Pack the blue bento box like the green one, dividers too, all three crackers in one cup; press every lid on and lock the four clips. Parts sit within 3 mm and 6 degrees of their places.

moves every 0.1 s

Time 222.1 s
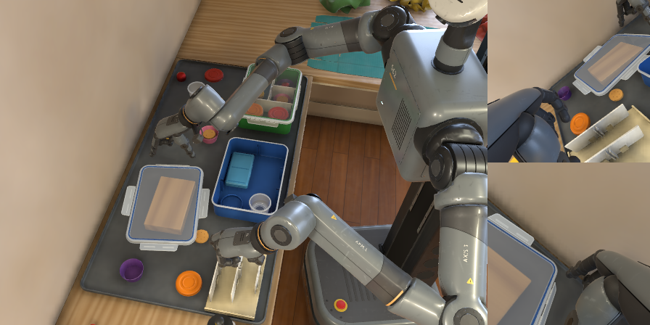C552 R450765469500600500401500514068t517487622i529601625m506544575r487540567e537722533 L497747377499600499598501481029t517485608i527422609m506456575r487459566e599720331

R501519501
R501521500
R500517500
R500510500
hold
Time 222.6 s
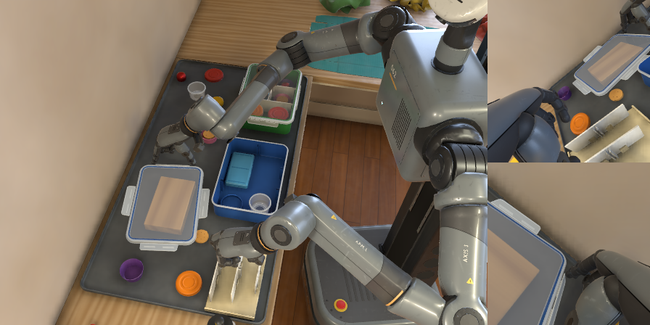C552 R451774469500600500401500514068t517487622i529601625m506544575r487540567e538726532 L497747377499600499598501481029t517485608i527422609m506456575r487459566e599720331

R500500500
Rt500508502i500499500
Rt500511502i500497500
Ri500498499
Rt500505500i500500499
Rt500504500i500505499
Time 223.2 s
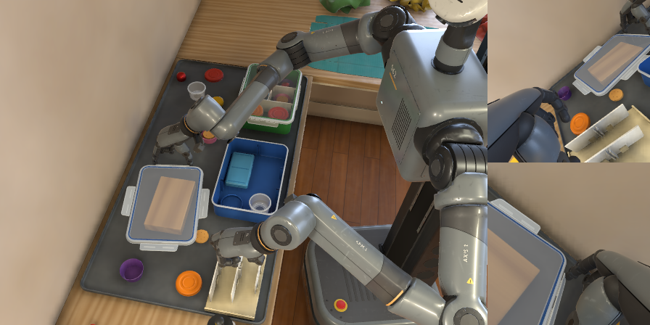C552 R451774469500600500401500514056t517498624i528596626m506544575r487540567e538726532 L497747377499600499598501481029t517485608i527422609m506456575r487459566e599720331

Rt500504500
Rt500505500
Rt500505500
Rt500505500
Rt500505500
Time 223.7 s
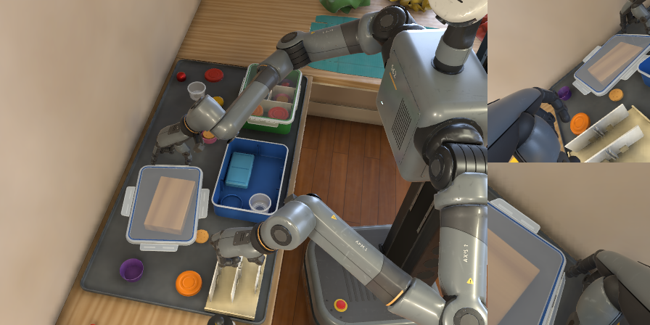C552 R451774469500600500401500514052t516505624i529601625m506544575r487540567e538726532 L497747377499600499598501481029t517485608i527422609m506456575r487459566e599720331

Rt500505500
Rt500504500
Rt500504500
Rt500504500
hold
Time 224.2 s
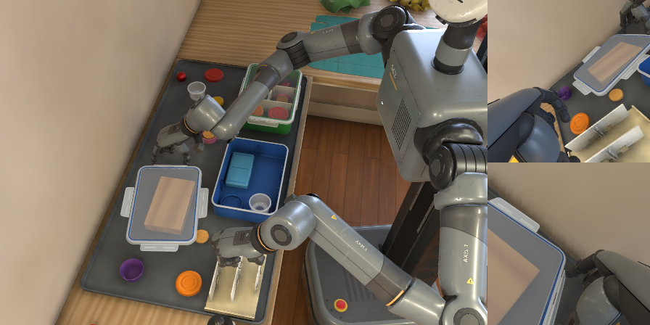C552 R451774469500600500401500514046t516510624i529601625m506544575r487540567e538726532 L497747377499600499598501481029t517485608i527422609m506456575r487459566e599720331

Rt500503500
Rt500503500
hold
hold
Rt500502500
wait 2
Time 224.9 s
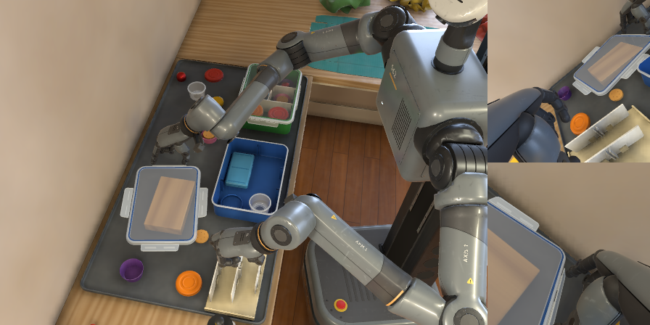C552 R451774469500600500401500514042t516514624i529601625m506544575r487540567e538726532 L497747377499600499598501481029t517485608i527422609m506456575r487459566e599720331

Rt501501500i500495501
Rt501506499i499490502m500500497r500500497
Rt501510499i499486503
Rt501510499m500500497r500500497
Ri500492500m500500497r500500497
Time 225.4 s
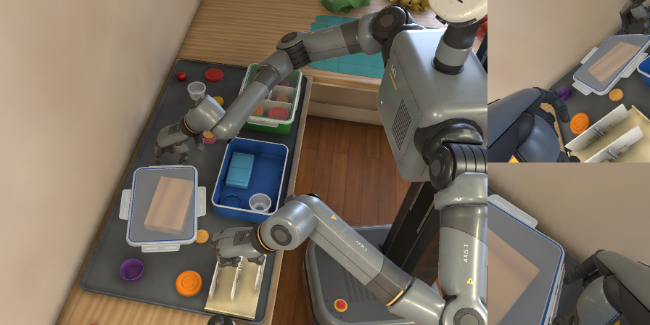C552 R451774469500600500401500514026t518523623i527587628m506544572r487540563e538726532 L497747377499600499598501481029t517485608i527422609m506456575r487459566e599720331

Rt500504499m500500497r500500497
Rt500503500i500497499m500500497r500500497
Rt500504500i500497499m500500497r500500497
Rt500505499i500496499m500500497
Rt500505499i500496499m500500497r500501498
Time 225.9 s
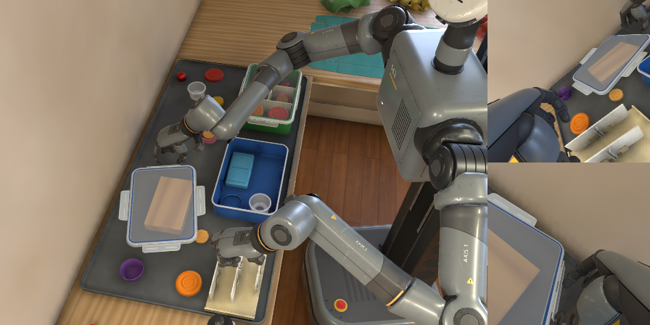C552 R451774469500600500401500514017t518529622i527580626m506544567r487540559e538726532 L497747377499600499598501481029t517485608i527422609m506456575r487459566e599720331

Rt500507499i500495499m500500497r500501498
Rt501515498i499487497
Rm500501498r500501499
Rt500510498i499491497r500501499
Rt500507499i500495499r500501499
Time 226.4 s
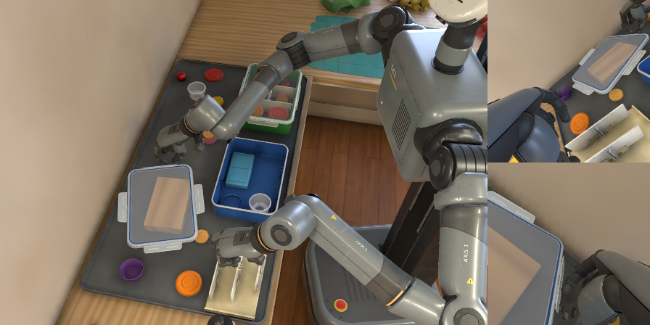C552 R451774469500600500401500514000t518544620i525566623m506545563r487542557e538726532 L497747377499600499598501481029t517485608i527422609m506456575r487459566e599720331

hold
Rt499489504i500505502m500499512r500498510
Rt499493504i500501502
hold
Rt500502501i500497501
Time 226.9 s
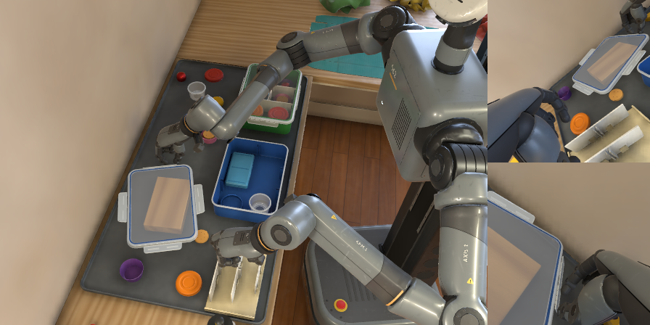C552 R451774469500600500401500514000t517539624i525566625m506544575r487540566e538726532 L497747377499600499598501481029t517485608i527422609m506456575r487459566e599720331

Rt500504500i500495500
Ri500494500
Ri500494500
Ri500494500
Ri500494500
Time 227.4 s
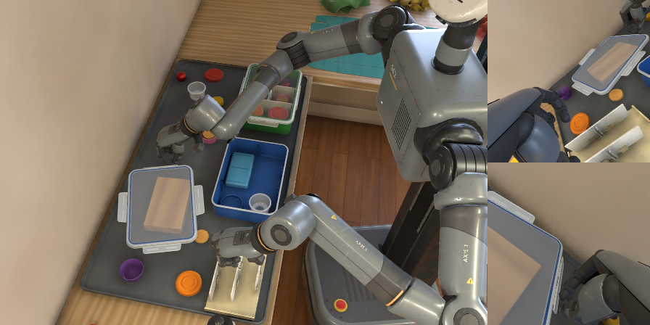C552 R451774469500600500401500514000t517542624i525558625m506544575r487540566e538726532 L497747377499600499598501481029t517485608i527422609m506456575r487459566e599720331

Ri500493500
Ri500493500
Rt500504499i500495498m500500499
Rt500508497i499491496m500500498r500500498
Rt500502499i500498499m500500497
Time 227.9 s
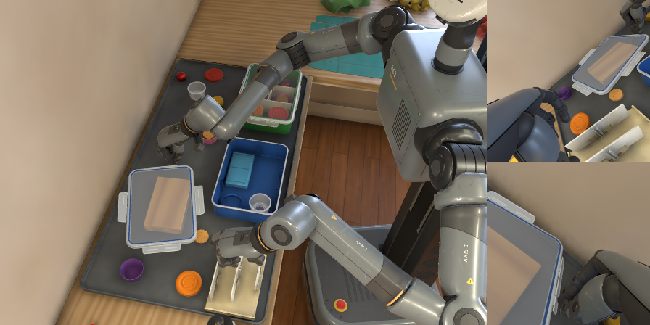C552 R451774469500600500401500514000t516541624i524550625m506544574r487540565e538726532 L497747377499600499598501481029t517485608i527422609m506456575r487459566e599720331

Rt501501500m500500499r500500499
Rt501503500r500500501
R501500502500502500500m500500501
R503499507500507500500t501502499i500502500m500500501
R505499511500510500500m500500501
R506498513500511500500i500501500m500500501
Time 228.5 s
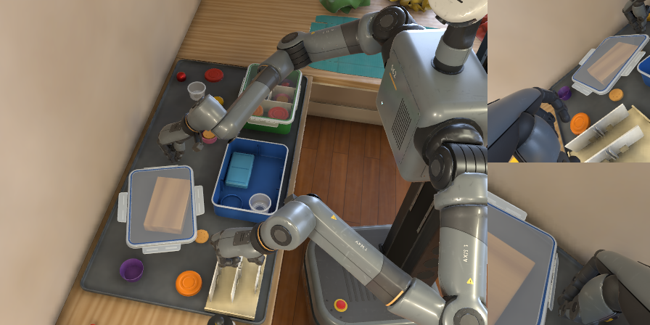C552 R452774471500600500403500523000t516539624i524550625m506544574r487540566e539726532 L497747377499600499598501481029t517485608i527422609m506456575r487459566e599720331

R506499511500510500500t501500500i500504501r500500501
Rt500482503i502521504
Rt500459501i504544502
Rt501451497i505548499
Ri503536495
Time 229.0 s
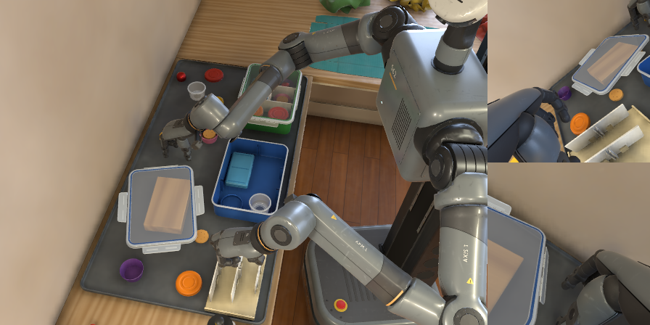C552 R453773474500600500405500531045t516504626i527587628m506544574r487540567e540727533 L497747377499600499598501481029t517485608i527422609m506456575r487459566e599720331

hold
hold
hold
hold
hold
R500497500e498496502
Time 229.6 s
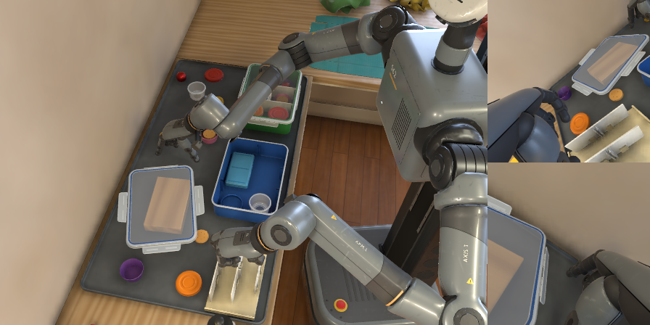C552 R453773474500600500405500531070t517487622i529602625m506544574r487540567e540727533 L497747377499600499598501481029t517485608i527422609m506456575r487459566e599720331

R500490500
R500484501
R500483501
R500485500
hold
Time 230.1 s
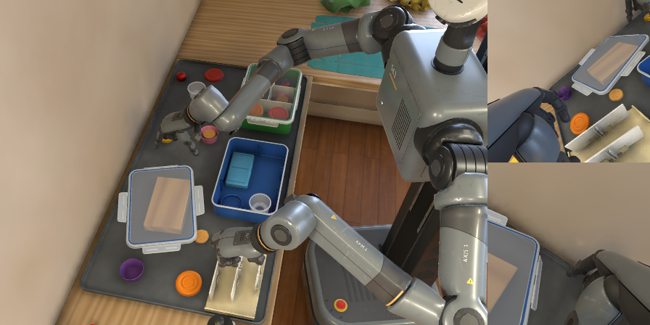C552 R453766474500600500405500531070t517487622i529602625m506544574r487540567e538724534 L497747377499600499598501481029t517485608i527422609m506456575r487459566e599721331

R500498500
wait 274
Rt500498499i501507497m500501504
Rt500490496i502515493m500510522r500501512
Rt500482490i502520489m500542539r499522539
Rt500480487i503523484m500573530r495565544
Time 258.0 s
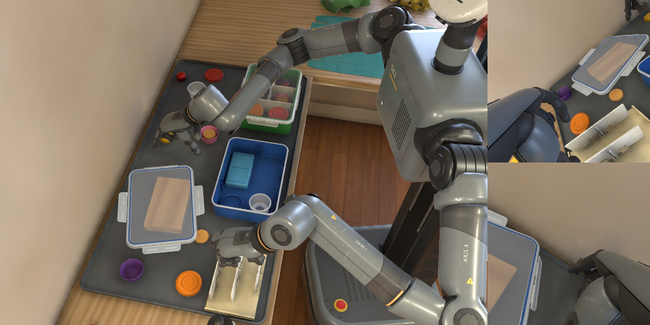C552 R453766474500600500405500531090t517477618i530613621m506555599r487542584e538724534 L497747377499600499598501481029t517485608i527422609m506456575r487459566e599721331

Ri502517487m500571510r493583523
Rt500493493i501511490r494562500
Ri500504495m500521492
Rr499513493
Rt500502501i499495503m500501501r500504499
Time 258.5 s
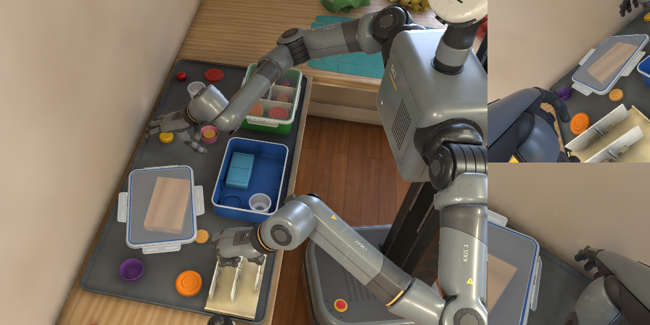C552 R453766474500600500405500531096t517463606i532630607m506629608r480624608e538724534 L497747377499600499598501481029t517485608i527422609m506456575r487459566e599721331

R497501497500497500500t500501501i500497502m500500501
R492502494500493500500t500504503i500496503m500499501r501495505
R490503493500492500500t500504503i500497503m500496503r500498503
R490503494500491500500t500505505i499496504m500493506r500496504
R490502494500491500500t500504505i499495504m500495504r501495504
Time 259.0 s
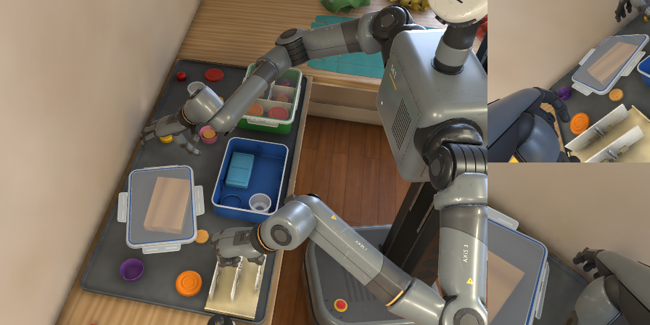C552 R449767471500600500402500520096t517468610i531625611m506626612r480625610e537723532 L497747377499600499598501481029t517485608i527422609m506456575r487459566e599721331

R490502494500492500500t500505505i499494504m500494504r501494504
R490503493499492500500t500505503i499494504m500495504r501494504
R490503493499491500500t500506503i499494505m500494505r501495504
R490502493500491501500t500510504i499491506m500490506r501495503
R491502493500492501500t500508504i499495503m500495503r501495503
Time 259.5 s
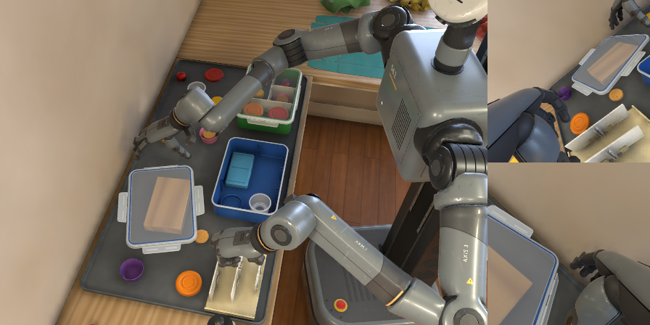C552 R444769468500600500400500504096t517477617i530615619m506616619r481616616e535722529 L497747377499600499598501481029t517485608i527422609m506456575r487459566e599721331

R495502496500495500500t500506502i499495503m500495503r500495503
Rt500495498i500497502m500499501
Rt500494497i500499501r500499501
Rt500499499i500499500m500499501
Rt500502500
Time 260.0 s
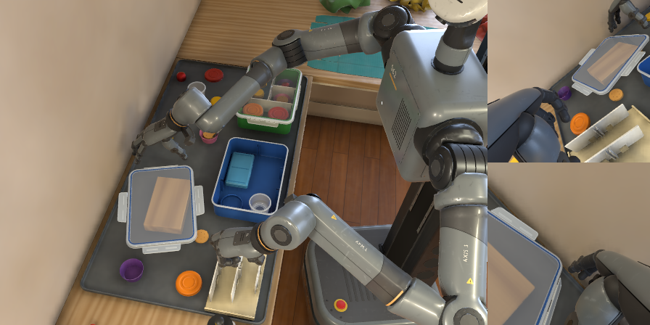C552 R442769467500600500400500499096t517479618i529610621m506612622r482611619e535722528 L497747377499600499598501481029t517485608i527422609m506456575r487459566e599721331

Rt500503502
R500501500t500501500
R499508500500499500500t500505502i500497501m500498500
R499516500t500503501i500501500m500499500
R500519501i500501500m500501500
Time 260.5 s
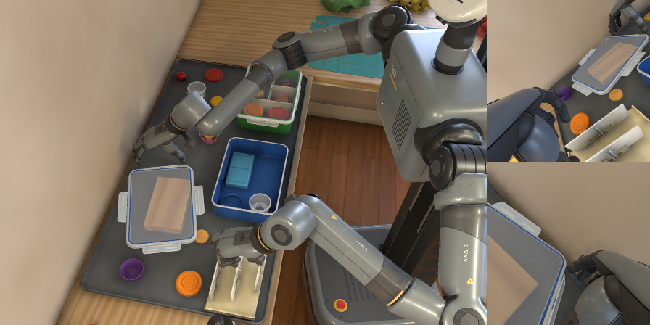C552 R442774466500600500400500498096t517484620i529610621m506610623r482611619e535723528 L497747377499600499598501481029t517485608i527422609m506456575r487459566e599721331

R500517501m500501500e501503499
R500510501
hold
R500500500
Rt500501501i500497502m500497501r500496502
Rt500504502i499494503m500495502r501494502
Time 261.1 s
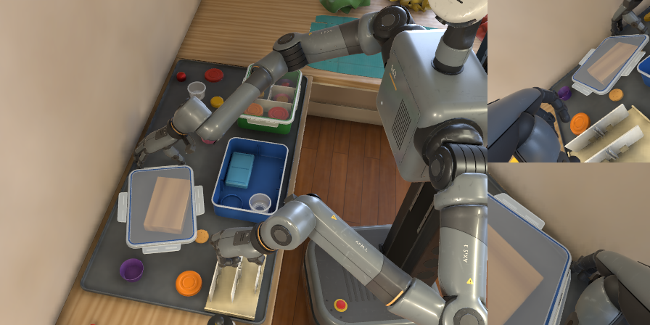C552 R442777467500600500400500498096t517484620i529609622m506610623r482609620e535724527 L497747377499600499598501481029t517485608i527422609m506456575r487459566e599721331

Rm500495502r501494502
Rt500504502i499495502m500496501r500495501
Rt499503501i500496501m500495500r500495500
Ri500495501m500495500r500496500
Rt500503501i499494500m500495500r500496500
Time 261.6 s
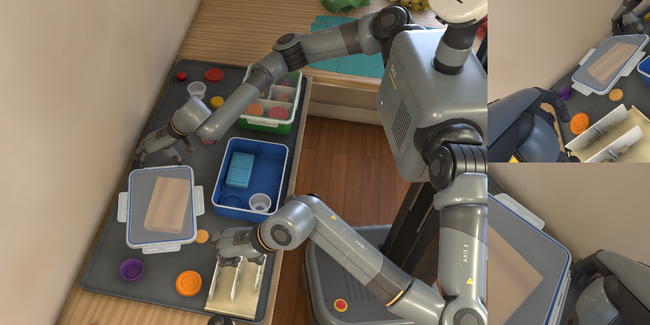C552 R442777467500600500400500498095t517489622i528600625m506602624r483601621e535724527 L497747377499600499598501481029t517485608i527422609m506456575r487459566e599721331

Rt500505501m500495500r500495500
Rt500509501i500496500m500495500
Rt500503501i500501500m500495500r500496500
Rm500495500r500495500
Rm500495500
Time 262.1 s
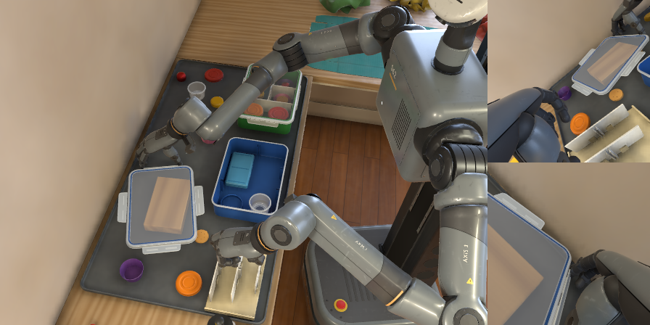C552 R442777467500600500400500498088t516492623i528599625m506594624r483594621e535724527 L497747377499600499598501481029t517485608i527422609m506456575r487459566e599721331

Rm500495500r500495500
Rm500495500r500495500
Rm500495500r500495500
Rm500495500r500495500
Rm500495500r500495500
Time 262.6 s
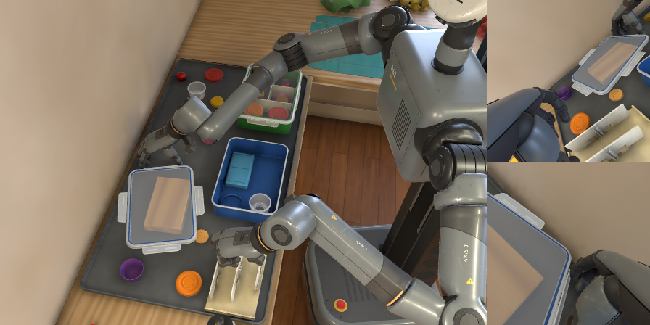C552 R442777467500600500400500498084t516492623i528599625m506586624r484586621e535724527 L497747377499600499598501481029t517485608i527422609m506456575r487459566e599721331

Rm500495500r500495500
Rm500495500r500495500
Rm500495500r500495500
Rm500495500r500495500
Rm500495500r500495500
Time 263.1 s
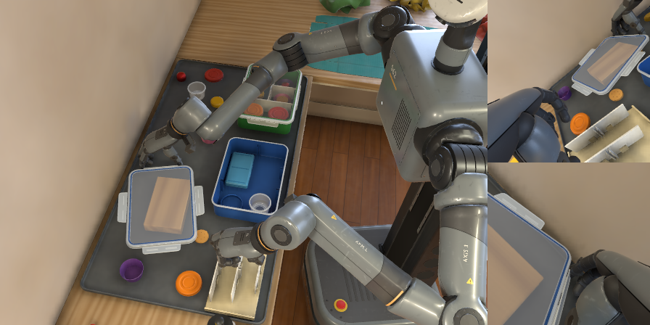C552 R442777467500600500400500498080t516492623i528599625m506578624r485579621e535724527 L497747377499600499598501481029t517485608i527422609m506456575r487459566e599721331

Rm500495500r500495500
Rm500495500r500495500
Rm500495500r500495500
Rm500495500r500495500
Rm500495500r500495500
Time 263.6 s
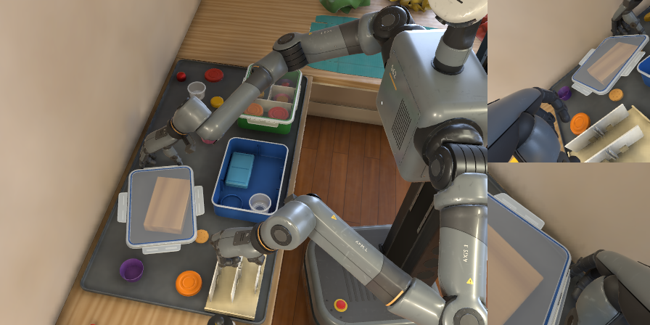C552 R442777467500600500400500498076t516492623i528599625m506571624r485571621e535724527 L497747377499600499598501481029t517485608i527422609m506456575r487459566e599721331

Rm500495500r500495500
Rm500495500r500495500
Rm500495500r500495500
Rm500495500r500495500
Rm500495500r500495500
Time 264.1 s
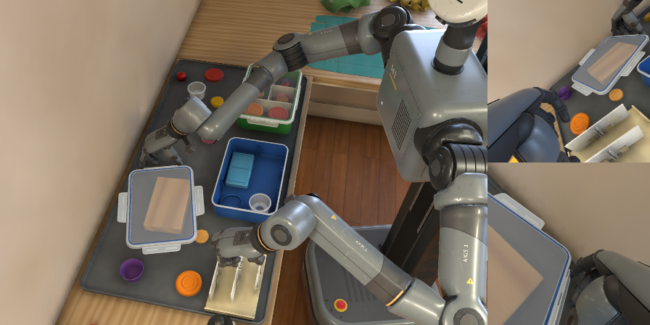C552 R442777467500600500400500498072t516492623i528599625m506563625r486563621e535724527 L497747377499600499598501481029t517485608i527422609m506456575r487459566e599721331

Rm500495500r500495500
Rm500495500r500495500
Rm500495500r500495500
Rm500495500r500494500
Rm500495500r501494500
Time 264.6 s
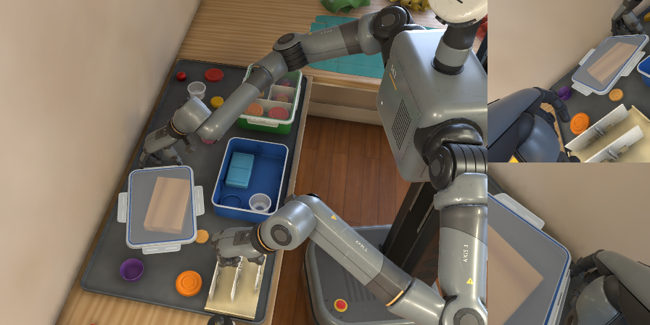C552 R442777467500600500400500498068t516492623i528599625m506555625r487555621e535724527 L497747377499600499598501481029t517485608i527422609m506456575r487459566e599721331

Ri500498501m500500499r500503500
Rt501506501i500496501m500500499r498518500
Rt501510502i500494501m500500499
Rt500510502i500494501
Ri500494501m500499500r500503500
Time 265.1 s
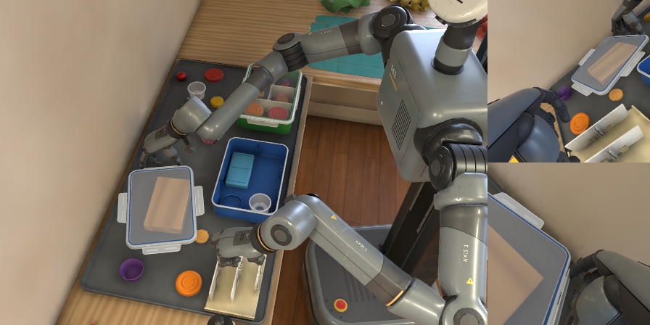C552 R442777467500600500400500498064t516496624i528598625m506554624r485571621e535724527 L497747377499600499598501481029t517485608i527422609m506456575r487459566e599721331

Ri500493501m500499500
Rt501507502
hold
hold
R504500503500503500500
R508500507500506501500
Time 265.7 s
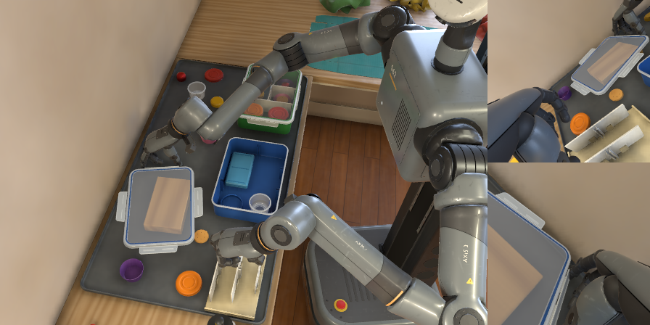C552 R443777468500600500400500501059t516498625i528594625m506553624r485571621e535724528 L497747377499600499598501481029t517485608i527422609m506456575r487459566e599721331

R510500509500508501500t502508502i500495501
R510499510500508500500
R510500509500508500500
R508500508500507500500t500494498i500501499m500498501r500495500
R505500504500504500500i500500499r501494500
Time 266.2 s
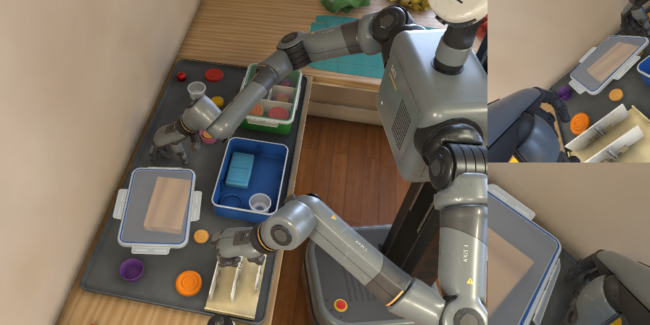C552 R448777472500600500401500514053t517503626i528592626m506553624r485570621e538726532 L497747377499600499598501481029t517485608i527422609m506456575r487459566e599721331

Rr501494500
R500500499t500499499i500497500r501494499
R500500500t500502499i500496500r501494499
Rr501494500
Rt500504500i500497500r500495500
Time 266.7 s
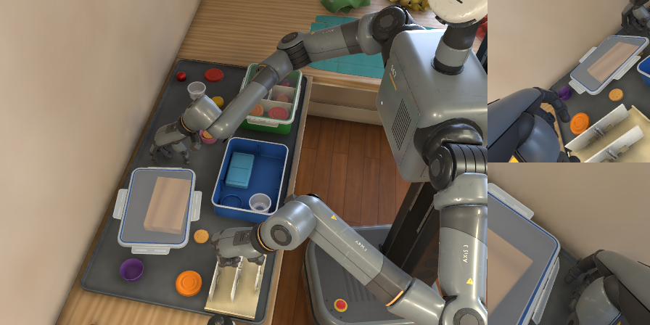C552 R448777472500600500401500515053t517500624i527588625m506551625r486559621e539726532 L497747377499600499598501481029t517485608i527422609m506456575r487459566e599721331

R503500502500503500500t500505500i500496500r500495500
R508500506500507500500t500506500r500495500
R511500509500509499500t500506500i500496500r500495500
R511500510500509499500t500507500i500496500
R508499507500507500500t500509500i500496500
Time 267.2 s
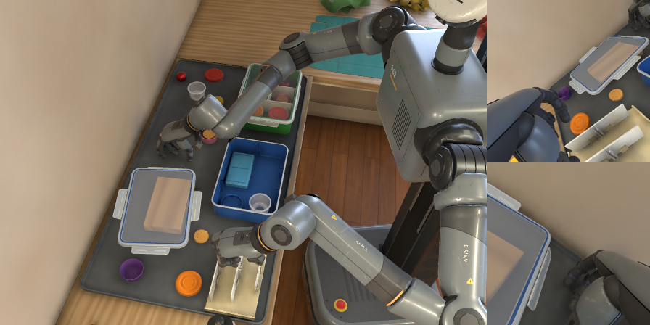C552 R452777476500600500404500528041t517509624i527582625m506551625r487552621e540728534 L497747377499600499598501481029t517485608i527422609m506456575r487459566e599721331

R504500503t500509500i500496500r500499500
Rt500509500i500495500
R500500500t500509500i500495500
Rt500508500i499494500
Rt500508500i499494500
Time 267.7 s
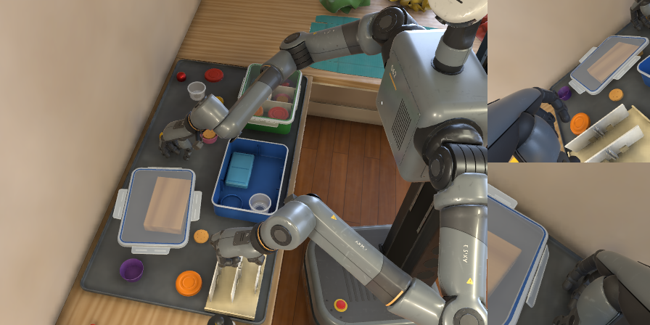C552 R453777476500600500404500529024t517523624i526575625m506551625r487552621e541728535 L497747377499600499598501481029t517485608i527422609m506456575r487459566e599721331

Rt500507500i499494500
Rt500507500i499494500
Rt500506500i499494500
Rt500506500i499494500
Rt500506500i499494500
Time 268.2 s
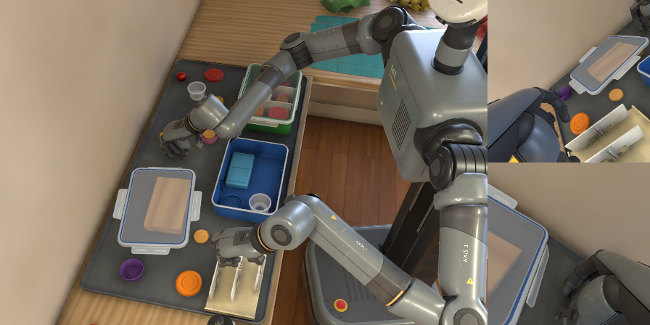C552 R453777476500600500404500529009t517532624i525565625m506551625r487552621e541728535 L497747377499600499598501481029t517485608i527422609m506456575r487459566e599721331

Rt500506500i499493500
Rt500506500i499493500
R500497500t500506500i499493500 L499502502500497500500
R500487500t500506500i499493499 L494507509501488500500
R501475501t500501499i500496499 L490512516503479501500
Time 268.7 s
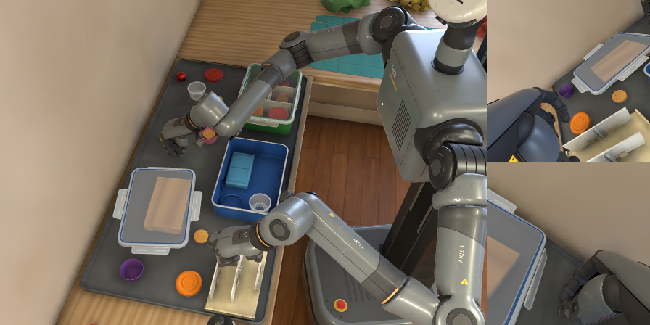C552 R453773476500600500404500529000t517541624i524555625m506551625r487552621e541728535 L496749379499600500600501493029t517485608i527422609m506456575r487459566e597722332

R502466504500498500500t500505498i500496498m500499499 L487516521504472502500
R505461510500495499500t500509497i500495498m500497499e499484517 L485518524504469502500
R511455521500489500500e507481531 L485519525504467501500
R517454530500484500500t500503499i500498500m500499500e516479541 L485519525504467501500
R521452535500482499500 L485519527504467502500
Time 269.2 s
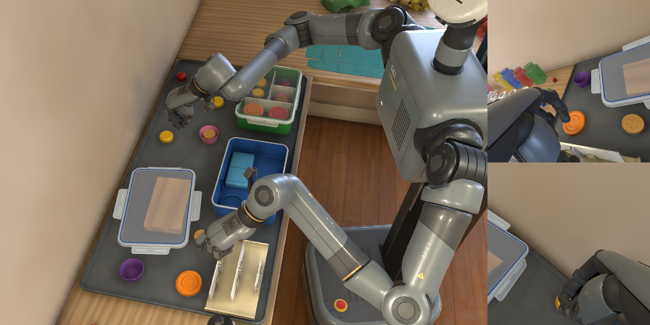C552 R459750486500600500401500511000t517542623i524554625m506551625r487552621e544719548 L488759392495600506587501550029t517485608i527422609m506456575r487459566e582736345

R521452536500481499500 L486519526503467502500
R521451536500480499500 L485519525504467501500
R521452535500481499500 L485519525504467501500
R520454533500482500500 L485520524504467502500
R517458530500484500500 L487521521503471502500
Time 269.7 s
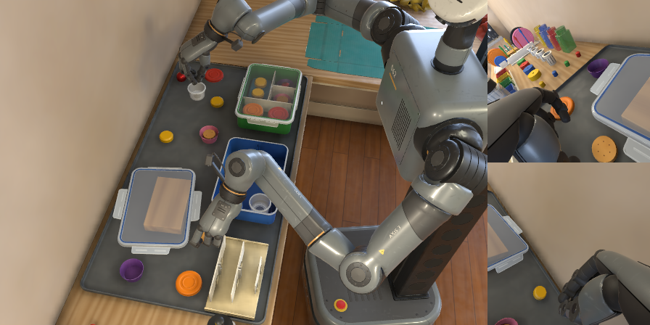C552 R470725505499600500403499477000t517542623i524553625m506551625r487552621e558705567 L479770405487599508542498591029t517485608i527422609m506456575r487459566e567746370

R513468523500487499500 L490521515502484501500
R508479514500492499500 L493518507e495500509
R504490506500496499500 L496511501500500500500
hold
hold
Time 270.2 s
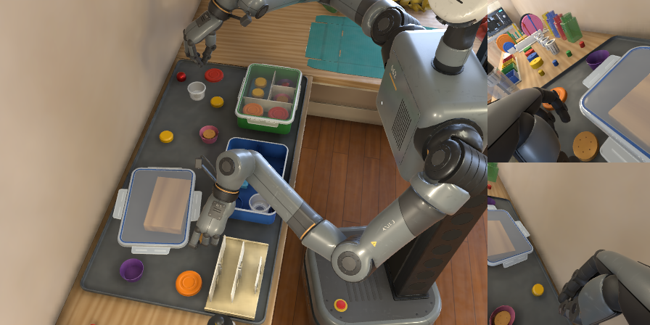C552 R473718510500600500406500466000t517542623i524553625m506551625r487552621e563699571 L477776408486599507534498594029t517485608i527422609m506456575r487459566e563747377

hold
hold
L499508502
L497516505
L495518505
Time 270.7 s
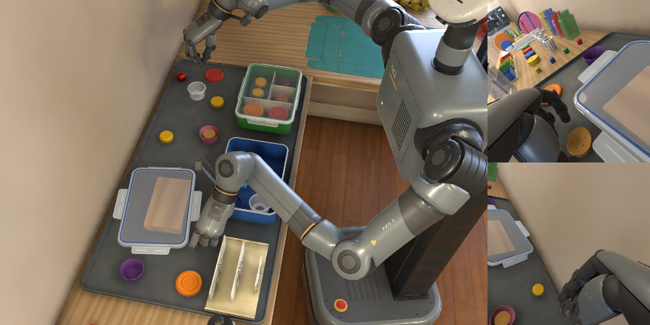C552 R473718510500600500406500467000t517542623i524553625m506551625r487552621e563699571 L476781409487599508534497594029t517485608i527422609m506456575r487459566e564747378

L495515504
L498508502
hold
L500501500
hold
Lt500497500i500503500
Lt500495500i499505500
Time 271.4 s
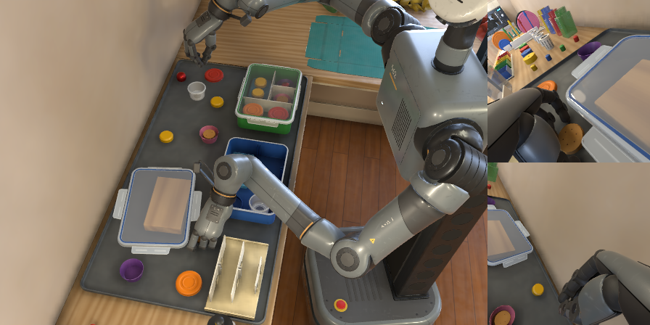C552 R473718510500600500406500467000t517542623i524553625m506551625r487552621e563699571 L475783410486599507534498594029t517485608i527423609m506456575r487459566e563747379

hold
Lt500496500i499505500
Lt500497500i499505500
L500501500i500505500
Lt500501499i500501499
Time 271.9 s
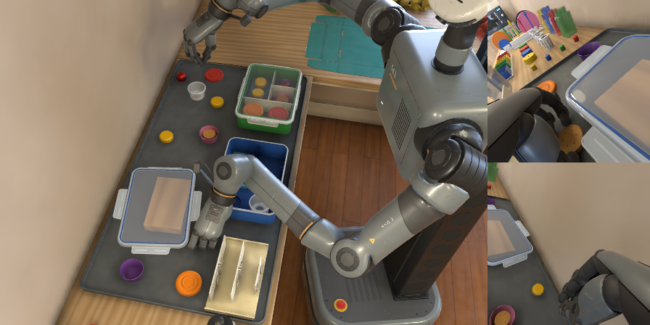C552 R473718510500600500406500467000t517542623i524553625m506551625r487552621e563699571 L475783410486599508534498594021t517480608i526430609m506456575r487459566e563747379

Lt501498499i500502499m500500497r500500497
hold
Lt501496499i500503499m500500497r500500497
Lt500497499i500504499m500500497r500500497
Lm500500497r500500497
Lm500500497r500500497
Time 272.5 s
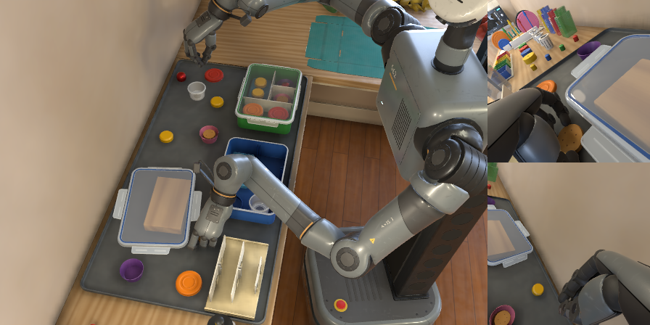C552 R473718510500600500406500467000t517542623i524553625m506551625r487552621e563699571 L475784410486599508534497594020t517479607i526429608m506456570r487459562e563747379

hold
Lm500500497r500499498
hold
hold
Le497495494
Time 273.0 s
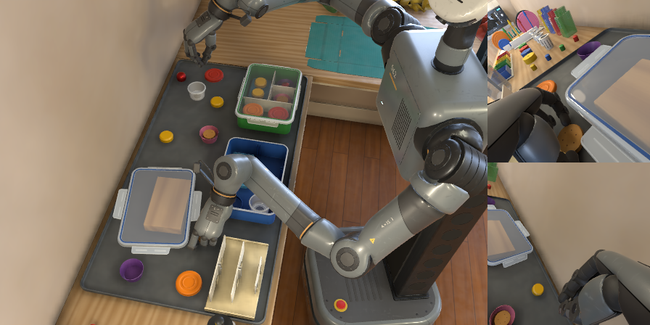C552 R473718510500600500406500467000t517542623i524553625m506551625r487552621e563699571 L475784410486599508534497594020t517479607i526429608m506456566r487458559e563747379

Le490485483
L499501501e484477476
Re501497501 L499501501501500500500e482472475
Le482469478
Le483467481
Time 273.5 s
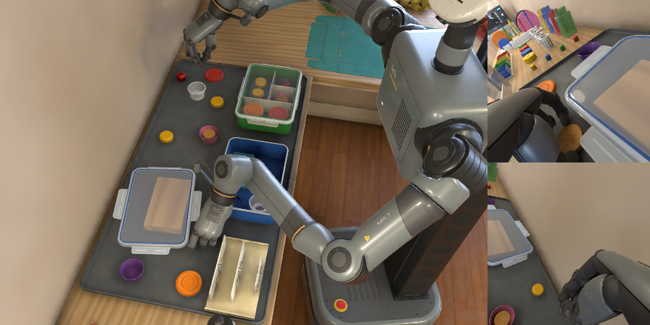C552 R473718510500600500406500467000t517542623i524553625m506551625r487552621e563698571 L475784410486599508533497594019t517479607i526429608m506456566r487458559e556735369

Le482466485
L500500501e483465488
Le483463492
L500501501500501500500e483461495
Le484460498
